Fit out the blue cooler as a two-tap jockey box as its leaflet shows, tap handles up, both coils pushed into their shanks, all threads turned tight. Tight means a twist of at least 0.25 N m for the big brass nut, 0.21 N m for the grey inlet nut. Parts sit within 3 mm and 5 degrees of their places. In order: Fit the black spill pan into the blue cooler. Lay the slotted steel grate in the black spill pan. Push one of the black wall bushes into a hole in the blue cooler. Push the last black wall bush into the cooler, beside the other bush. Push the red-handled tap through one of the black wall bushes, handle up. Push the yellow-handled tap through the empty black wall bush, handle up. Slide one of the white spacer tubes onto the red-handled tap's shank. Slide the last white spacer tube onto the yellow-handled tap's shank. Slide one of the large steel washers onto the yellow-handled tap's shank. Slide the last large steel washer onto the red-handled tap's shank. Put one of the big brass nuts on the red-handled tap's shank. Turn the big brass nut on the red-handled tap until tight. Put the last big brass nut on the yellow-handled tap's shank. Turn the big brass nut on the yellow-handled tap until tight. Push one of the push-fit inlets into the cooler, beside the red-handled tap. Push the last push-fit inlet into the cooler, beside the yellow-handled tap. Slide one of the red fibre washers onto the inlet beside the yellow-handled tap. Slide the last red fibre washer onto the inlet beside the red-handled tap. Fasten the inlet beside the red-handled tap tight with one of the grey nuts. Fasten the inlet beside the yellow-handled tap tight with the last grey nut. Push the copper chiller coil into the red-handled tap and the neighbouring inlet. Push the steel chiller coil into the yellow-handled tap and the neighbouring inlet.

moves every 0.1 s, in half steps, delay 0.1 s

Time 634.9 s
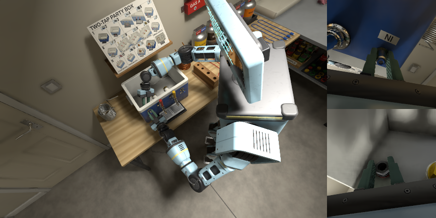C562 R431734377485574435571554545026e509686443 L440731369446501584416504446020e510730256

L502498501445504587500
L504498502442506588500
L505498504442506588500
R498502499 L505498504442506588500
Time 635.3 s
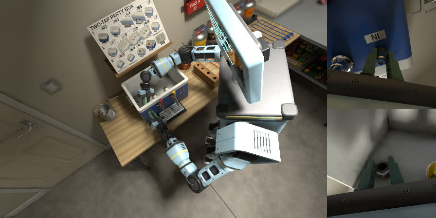C562 R431734377485574435571554545026e509686443 L440731369446501584436434460020e508728255

L506500505442506588500e479482488
L506500505443506586500e476478489
L506502505441506585500e476478489
L506502505440506587500e474474490
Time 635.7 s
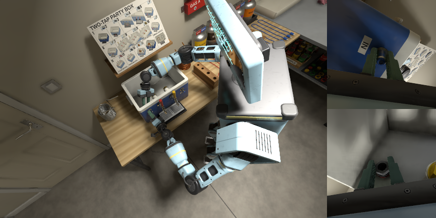C562 R431734377485574435571554545026e509686443 L440731369446500584502400502020e504724253

R498502499 L506504505440506587500
L506506505439506586500
L506506505439504584500
R498502499 L505506504439504584500
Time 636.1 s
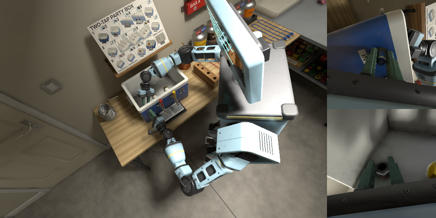C562 R431734377485574435571554545026e509686443 L440730369446500584561431539020e497717251

L503508503439504584500
L503508503439504586500
L501508503439502584500
L499508502439502584500
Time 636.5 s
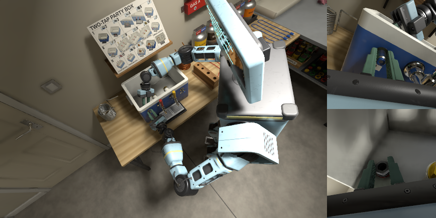C562 R431734377485574435571554545026e509686443 L441730369447499585584493553020e490709250

R498502499 L497508501439502586500e469460506
L496508500439500586500e468460507
L494506499439500586500e472462509
R500502500 L494504499440500587500
